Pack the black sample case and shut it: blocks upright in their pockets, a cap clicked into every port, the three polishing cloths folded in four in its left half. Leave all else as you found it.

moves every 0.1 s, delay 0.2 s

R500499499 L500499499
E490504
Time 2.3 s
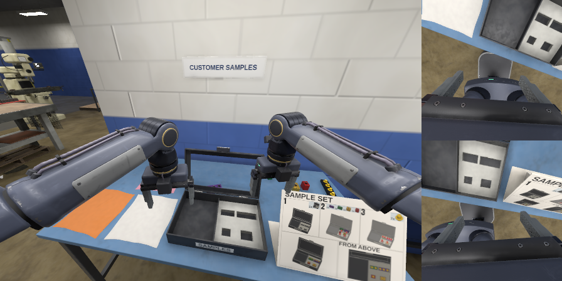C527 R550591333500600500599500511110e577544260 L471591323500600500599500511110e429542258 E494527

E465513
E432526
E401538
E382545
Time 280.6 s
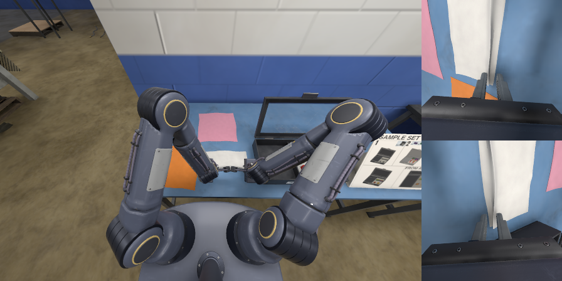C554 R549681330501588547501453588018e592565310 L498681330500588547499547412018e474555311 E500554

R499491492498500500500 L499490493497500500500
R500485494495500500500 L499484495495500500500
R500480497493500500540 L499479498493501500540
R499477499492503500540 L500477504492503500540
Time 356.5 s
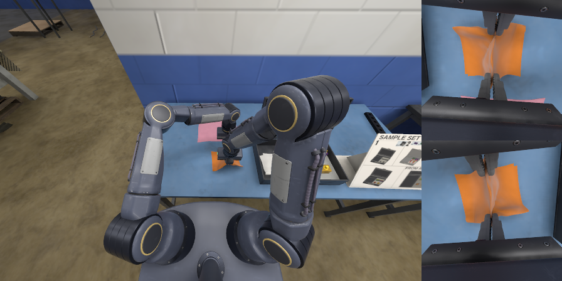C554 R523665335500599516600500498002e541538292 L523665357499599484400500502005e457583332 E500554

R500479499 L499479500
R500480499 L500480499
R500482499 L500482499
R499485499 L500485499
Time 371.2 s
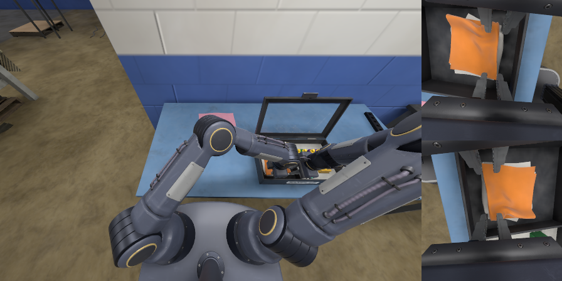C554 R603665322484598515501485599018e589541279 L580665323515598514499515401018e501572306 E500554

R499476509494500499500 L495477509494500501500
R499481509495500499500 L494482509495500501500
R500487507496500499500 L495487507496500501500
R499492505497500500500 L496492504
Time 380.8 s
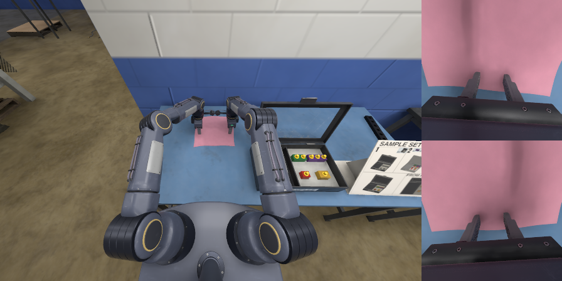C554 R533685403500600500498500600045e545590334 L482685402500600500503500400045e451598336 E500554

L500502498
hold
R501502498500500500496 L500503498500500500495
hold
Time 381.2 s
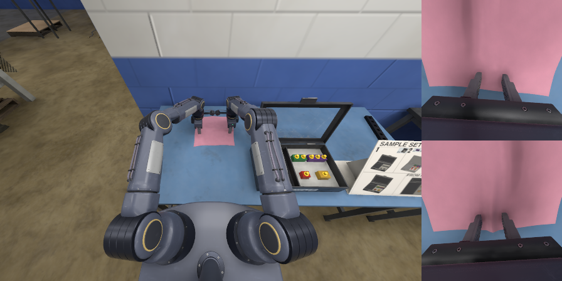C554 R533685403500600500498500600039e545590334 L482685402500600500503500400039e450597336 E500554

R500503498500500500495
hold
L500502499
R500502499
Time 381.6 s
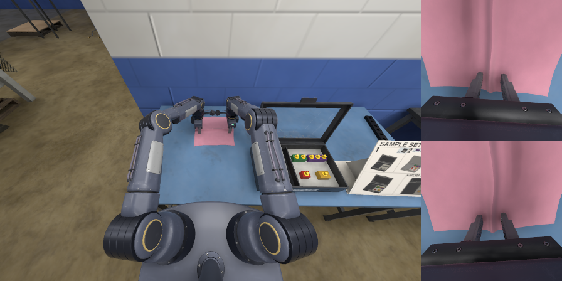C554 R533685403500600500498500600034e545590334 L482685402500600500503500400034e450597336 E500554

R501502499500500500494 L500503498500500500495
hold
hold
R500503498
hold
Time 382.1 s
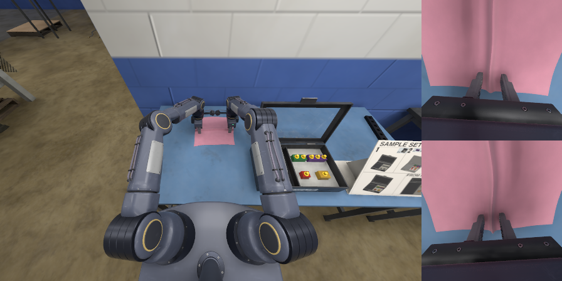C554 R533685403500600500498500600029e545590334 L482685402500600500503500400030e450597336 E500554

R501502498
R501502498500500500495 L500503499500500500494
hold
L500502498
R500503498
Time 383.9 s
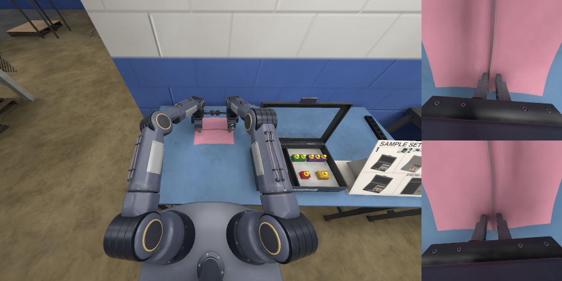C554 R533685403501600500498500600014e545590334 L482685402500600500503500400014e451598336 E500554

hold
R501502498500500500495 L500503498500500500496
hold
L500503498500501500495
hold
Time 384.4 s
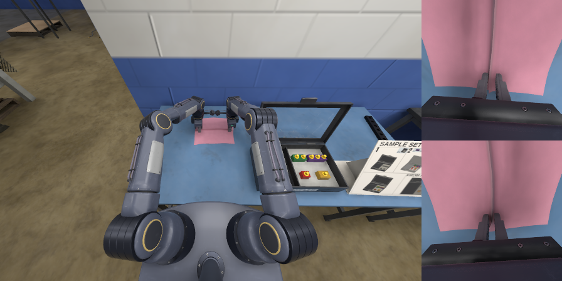C554 R533685403500600500498500600010e545590334 L482685402500600500503500400013e451597336 E500554

R500503499500500500497 L500502498500500500497
hold
L500503498500500500504
R501502498
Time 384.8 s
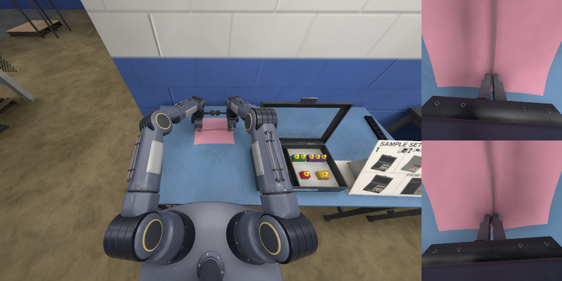C554 R533685403500600501498499600005e545590334 L482685402500600501503501400004e451597336 E500554

L500503498499500500495
hold
hold
R500503498
hold
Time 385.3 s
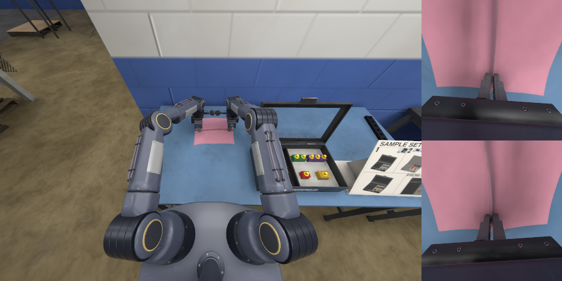C554 R533685403500600501498499600005e545590334 L482685402500600500503500400005e451598336 E500554

hold
hold
hold
R501502498
hold
hold
R500503498
hold
hold
L500504498
hold
L500503498
hold
hold
R501502498
hold
hold
R500503498
hold
hold
hold
hold
hold
R501502498
hold
hold
R500503498
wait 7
R501502498
hold
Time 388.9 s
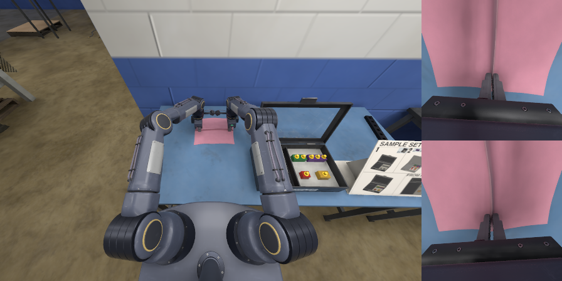C554 R533685403500600501498499600005e545590334 L482685402500600500503500400002e451598336 E500554

hold
R500503498
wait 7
R501502498
hold
hold
hold
L500502498
R500500498 L500501498
R501498498 L500498498
R501495499 L500496497
R501492499500500500495 L500493498
R500490498 L500490498
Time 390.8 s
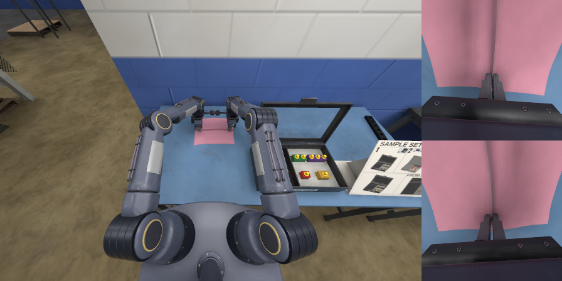C554 R533684403500600500498500600004e545589333 L482684402500600500503500400002e451597335 E500554

R500489498 L500488499
R500487499 L500488498
R500485499 L499486498
R500482499 L499483498
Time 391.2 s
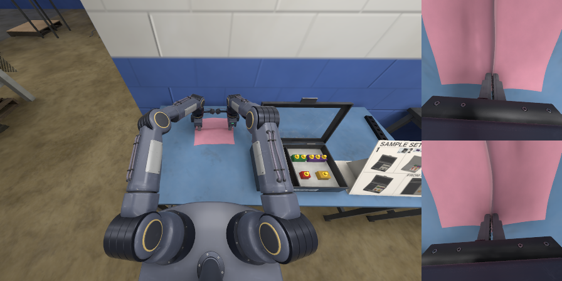C554 R533680403500600500498500600002e545586332 L482680402500600500503500400002e450594335 E500554

R499480498 L499480498
R499478499 L499479498
R499478498 L499478499
R500477498 L499478499
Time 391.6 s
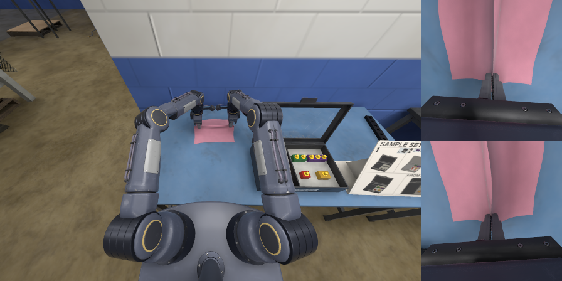C554 R533672403500600500498500600002e546582331 L482673401500600500502500400002e449589334 E500554

R499477498 L499477498
R499477498 L499477498
R498479498 L498479498
R496480497 L496480497
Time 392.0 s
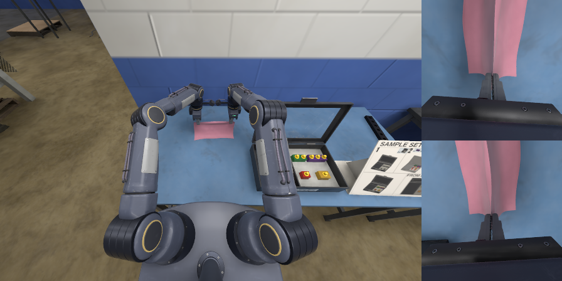C554 R533663402500600500498500600002e546577329 L482663401500600500502500400002e449584332 E500554

R492483495 L493482495
R489486492 L489485494
R486490489 L486489492500501500500
R484493487499501500500 L484492489
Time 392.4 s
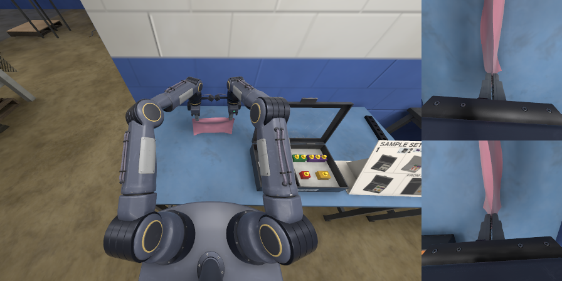C554 R530655401500600500498500600002e545572326 L479655400500600500502500400002e446579330 E500554

R486495485 L486495486
R490498483 L489497484
R494500480500501501500 L493499481500501500500
R497500478 L496500479
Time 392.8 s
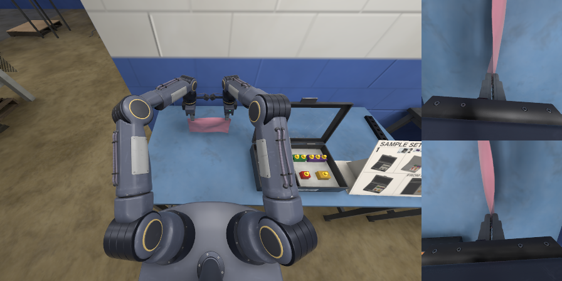C554 R524652396501600500499500600002e543567323 L474653395500600500502500400002e440573326 E500554

R499501477 L499501478
R500502477 L500502478500501500500
R501502478 L500502478e489492492
R501501478500501500500 L500502478
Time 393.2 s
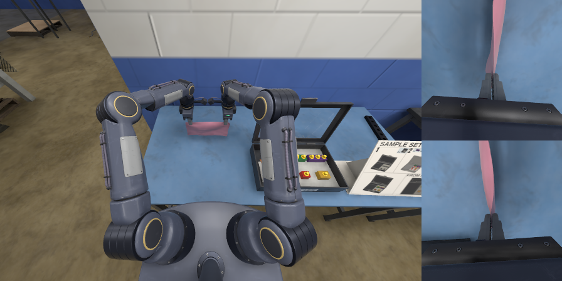C554 R523653387500600500500500600002e544560318 L472653387500600500500500400002e435567322 E500554

R500501480 L500501480
R500501482 L500501483
R500501488 L500501488
R500500492 L500501492
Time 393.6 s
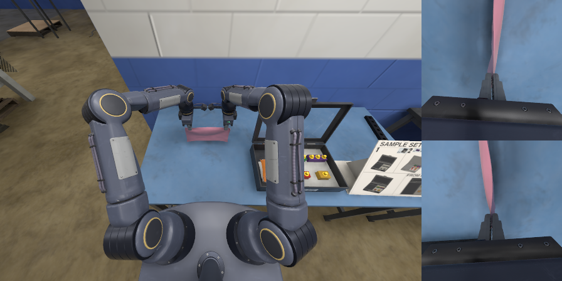C554 R523654378500600500500500600002e545555314 L472654378500600500500500400002e432563318 E500554

hold
hold
L500499499
hold
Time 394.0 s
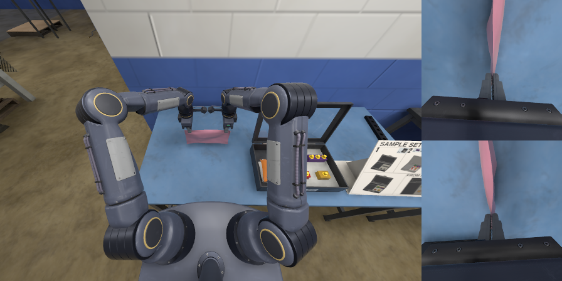C554 R523654376500600500501500600002e545554313 L472655376500600500500500400002e431562318 E500554

hold
hold
hold
hold
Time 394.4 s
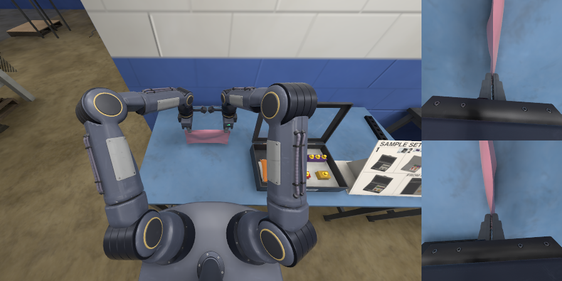C554 R523654376500600500500500600002e545554313 L472655376500600500500500400002e431562318 E500554

hold
hold
hold
hold
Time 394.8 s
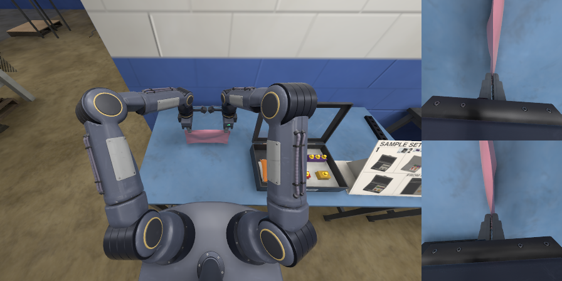C554 R523654376500600500500500600002e545554313 L472655376500600500500500400002e431562318 E500554

hold
R501501498 L500501498
R501503497 L500503497
R500505495501500499500 L500505496501501500500
R500507494502500499500 L500507494502501500500
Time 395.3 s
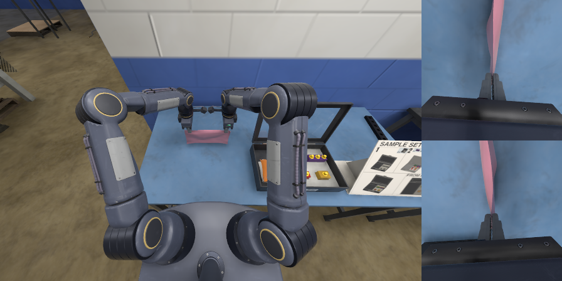C554 R523655375500600500500500600002e545554313 L472655375500600500500500400002e431562318 E500554

R500507492502500500500 L500507492502500500500
R501508490502501501500e497497496 L500507490502500500500
R501507489503500500500 L500507489502500500500
R500507489503500500500 L500507489503500500500
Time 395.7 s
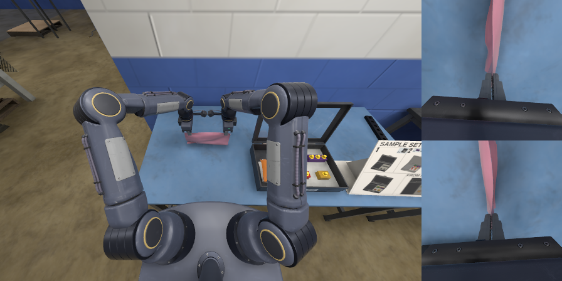C554 R523659372500600502501498600002e544552312 L472659373500600502499502400002e430561317 E500554

R500507489503500500500 L500507489503500500500
R501507489503500500500 L501507490503500500500
R501506490503500500500 L500507490504500500500
R500506490503500500500 L500507490504500500500
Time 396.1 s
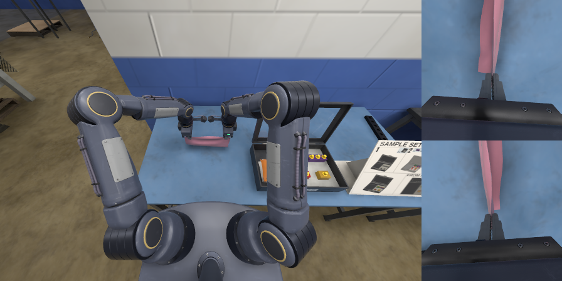C554 R523662368500600507501493600002e543550309 L472662368500600507499507400002e430559315 E500554

R500507489504500500500 L500506490504500500500
R500507490504500500500 L500506489503500500500
R500507490504500500500 L501507489504500500500
R501507490504500500500 L501507490504500500500
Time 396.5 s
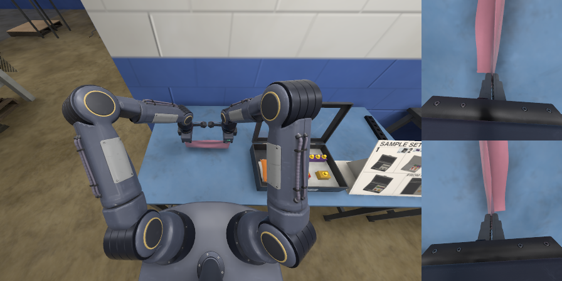C554 R523665364500599512501488599002e542549308 L472665364500599512499512401002e430557313 E500554

R501507489504500500500 L500507490504500500500
R500507489504500499500 L500507489504500500500
R500507490504500499500 L500506489504500500500
R500507490504500500500 L500506490504500500500
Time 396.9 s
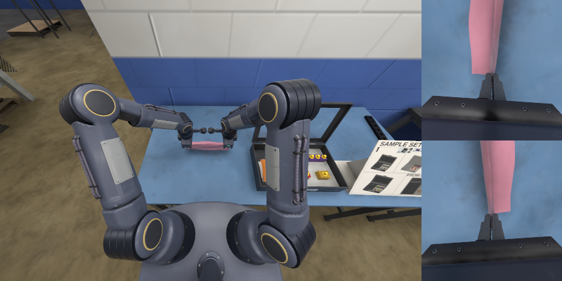C554 R523669360500598518501482598002e539548306 L472669360500598518499518402002e432555312 E500554

R500506490504500500500 L500507490504500500500
R500506489504500500500 L500507489504500500500
R501507489505500500500 L500507489505500500500
R501507490505500500500 L500506490505500500500
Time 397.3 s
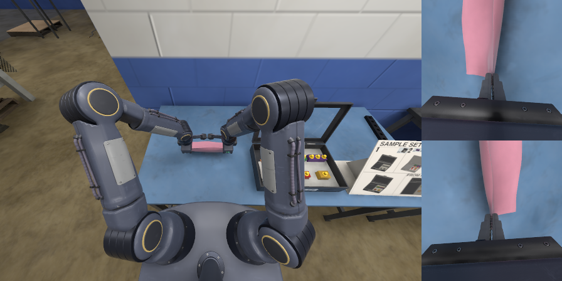C554 R523672356500597523501477597002e535547304 L472672356500597524499524403002e436552311 E500554

R500507489504500500500 L500507490505500500500
R500507490504500500500 L500507490504500501500
R500507490505500500500 L500507490505500501500
R500507489505500500500 L500506489505500500500
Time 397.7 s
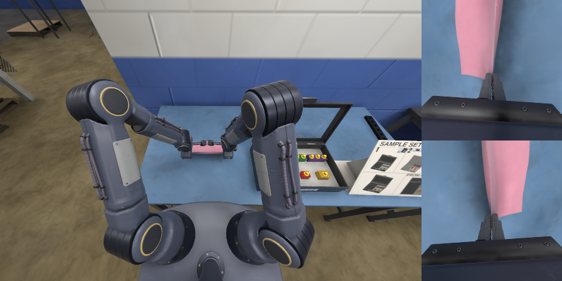C554 R523675352500595530501470595002e529548302 L472675352500595530499530405002e444550310 E500554

R501506489505500500500 L500506488504499500500
R500507490505500500500 L499507489504499500500e503505505
R500507491505500500500 L499508490504500500500e497508508
R501507490505500500500 L500507490505500500500e490510510
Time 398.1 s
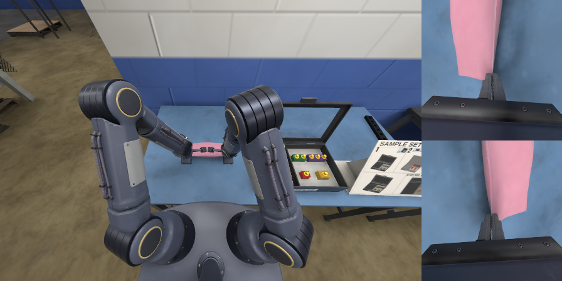C554 R523678348500593537500463593002e520550300 L471678348500593537500537407002e449550310 E500554

R500507489504500500500 L500506490505500500500
R500506490505500499500 L501506491505500500500
R501505492504500499500 L501506492505500500500
R501505492504500500500 L501505492504500500500
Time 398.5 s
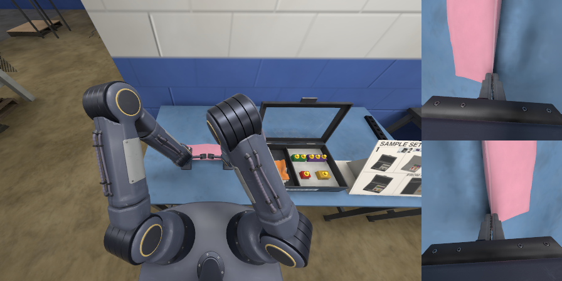C554 R522681344500590543500457590002e510554297 L471681344500590543499543410002e445555315 E500554

R501503494 L501502495503500500500
R501501496502500500500 L501501496
R500500498 L500501498501500500500
hold
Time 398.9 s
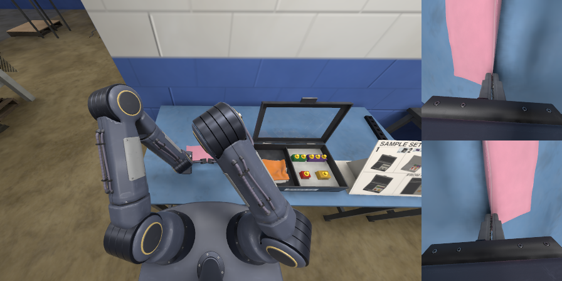C554 R523683342500588547500453588002e505557296 L472683342500588547499547412002e443559318 E500554

L500499499
hold
R501500499500500500516 L501499499500500500516
R501499499 L500499499
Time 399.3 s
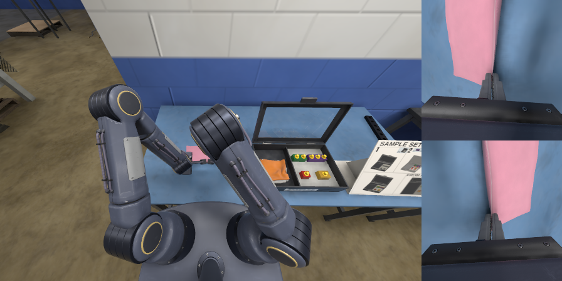C554 R523683341500588547500453588002e504557296 L472683342500588547499547412002e443559318 E500554

R500497499 L500498499
R500496499 L500497499
R500496499 L500498496
hold
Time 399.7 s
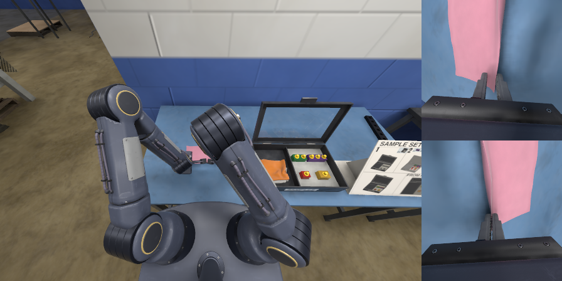C554 R523682341500588547500453588012e505556295 L472683342500588547500547412018e443558317 E500554

L501498499
R501500498 L501499498
R501499496 L501499496
R500499493499500500500 L500499493499500500500
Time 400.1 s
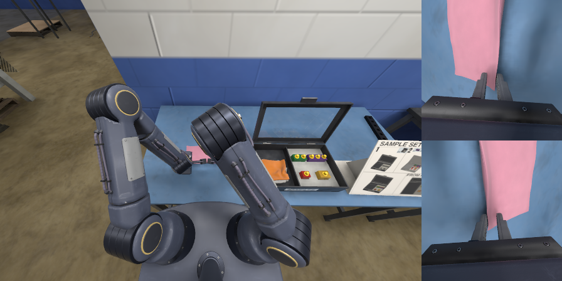C554 R523682341500588547500453588018e505556295 L472682341500588547500547412018e443558317 E500554

R500498491498500500500 L500498491498500500500
R500498489497500500500 L500498490498500500500
R501498488497500500500 L500498488497500500500
R500497488497500501500 L501497488496500500500
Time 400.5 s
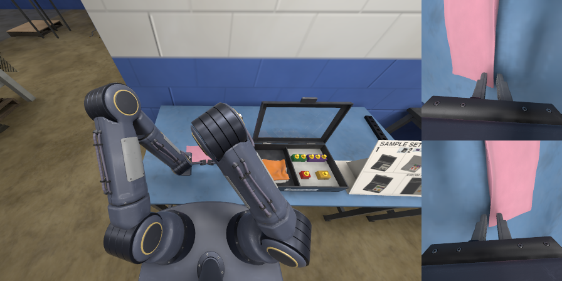C554 R523681338501590544500456590018e506554294 L471682338500589545500545411018e443557316 E500554

R500495489496500501500 L501494489496500500500
R500491492494500500500 L500491492494500500500
R501488495493500500500 L499488495492500501500
R500487498493501500500 L499487497492501501500e522477476
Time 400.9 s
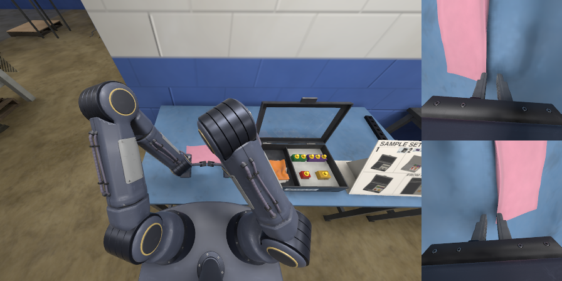C554 R523679334500592539500461592018e511550293 L471679334500592538500538408018e444552312 E500554

R500488500493501500500 L501487501493501500500
R500489501494501500500 L501488502494500500500e518485481
R500488501494501501527 L502487505495501500527e505490486
R499486501493503501500 L502487508494504500500
